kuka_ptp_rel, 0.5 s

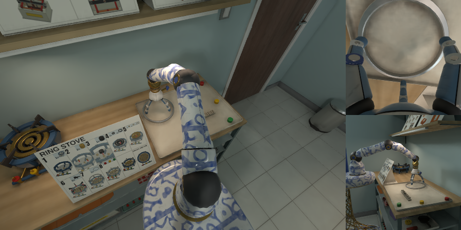R joints 25 66 31 66 -34 57 -153, 642 -90 849, -1 0 -100, -95 31 1, 142, tips 0 -87 144, 75 43 144, -74 43 144. Torso joints 583. Base. Camera 7 117 1601, 55 -28 -79, -46 -89 0

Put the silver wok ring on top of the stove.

PTP_REL {A1 -0.15, A2 0.70, A3 -0.21, A4 -0.27, A5 -0.19, A6 -0.46, A7 0.04}
